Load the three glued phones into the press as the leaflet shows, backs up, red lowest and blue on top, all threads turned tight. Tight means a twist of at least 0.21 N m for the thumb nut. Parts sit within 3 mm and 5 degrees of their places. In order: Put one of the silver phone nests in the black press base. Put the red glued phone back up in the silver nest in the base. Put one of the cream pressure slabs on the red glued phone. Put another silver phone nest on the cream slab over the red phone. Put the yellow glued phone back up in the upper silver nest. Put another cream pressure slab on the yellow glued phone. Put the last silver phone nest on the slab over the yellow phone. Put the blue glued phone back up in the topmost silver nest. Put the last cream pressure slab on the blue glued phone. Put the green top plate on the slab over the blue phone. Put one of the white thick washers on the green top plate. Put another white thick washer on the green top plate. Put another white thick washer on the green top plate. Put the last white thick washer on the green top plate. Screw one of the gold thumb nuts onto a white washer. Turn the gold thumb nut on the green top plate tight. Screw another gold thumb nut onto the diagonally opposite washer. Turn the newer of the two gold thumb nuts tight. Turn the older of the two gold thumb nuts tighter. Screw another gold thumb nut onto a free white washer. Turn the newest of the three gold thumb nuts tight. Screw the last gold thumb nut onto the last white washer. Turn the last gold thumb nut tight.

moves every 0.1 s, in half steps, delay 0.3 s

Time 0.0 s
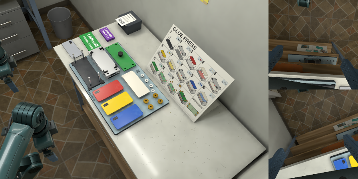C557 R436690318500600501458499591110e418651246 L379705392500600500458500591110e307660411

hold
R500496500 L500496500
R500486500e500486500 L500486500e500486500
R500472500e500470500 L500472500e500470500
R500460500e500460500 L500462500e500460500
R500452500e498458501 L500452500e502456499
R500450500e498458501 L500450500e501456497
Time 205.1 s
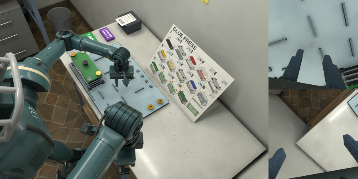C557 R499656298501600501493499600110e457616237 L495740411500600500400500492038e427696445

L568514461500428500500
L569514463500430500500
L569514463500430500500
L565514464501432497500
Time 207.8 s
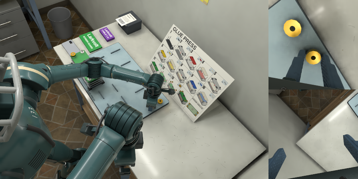C557 R499656298501600501493499600110e457616237 L532757391500600500480500402031e461710416

hold
L500500500500500500493
L500498500500500500504
L500486500
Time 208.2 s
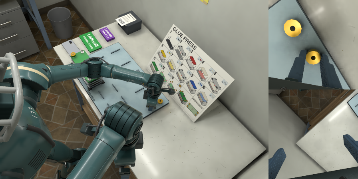C557 R499656298501600501493499600110e457616237 L532757391500600500480500402027e461710416

L497474502500498500500
L483470507502484499500
L466472514500468500500
L449474520500450500500
L433474526500436500500e451498552
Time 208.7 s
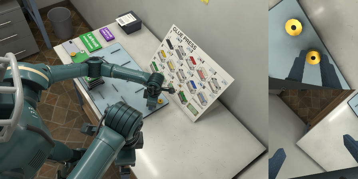C557 R499656298501600501493499600110e457616237 L531754391500600500481500402027e461709416

L425476529498432501500e444478564
L424476530499430503500e442474561
L424476530499428503500e440470558
L424476530498426501500e437472553
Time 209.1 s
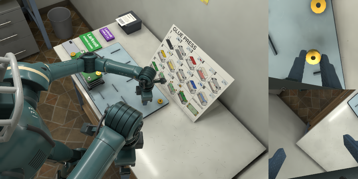C557 R499656298500600501493499600110e457616237 L521748395501600501517500401027e453709425

L424476530498426501500e432476546
L424476530499426503500
L424476530499428503500
L423476528498428501500
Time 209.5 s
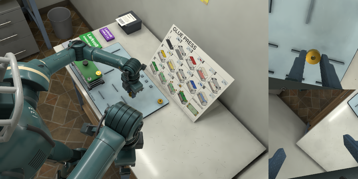C557 R499656298500600501493499600110e457616237 L504743402501600500565499424027e439703438

L424476530500428500500
L425476529501428502500
L424476530498426501500
L424476530498428501500
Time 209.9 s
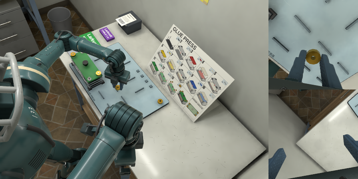C557 R499656298500600501493499600110e457616237 L487738408501600500595499470027e423695447

L424474530498428501500
L427474528500430500500
L434476528500436500500
L442480525500444500500
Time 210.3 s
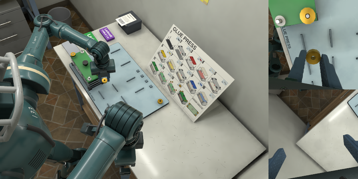C557 R499656298501600501493499600110e457616237 L468732416501600500595500531027e399669451

L459486518498460501500
L476492511498476501500
L489496505501488502500
hold
